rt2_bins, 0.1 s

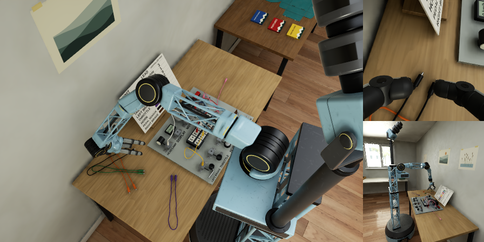R 774 -53 121, -10 -62 -77, -99 7 7, 24, tips 0 -25 158, 30 123 159, 0 22 160, -30 125 157. Base. Camera 167 583 1657, 19 -49 -85, -93 -38 0

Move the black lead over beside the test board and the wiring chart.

0 130 132 116 124 132 120 216 128 128 128 128 128 128 128 128 128 128 128 128 128 128 128
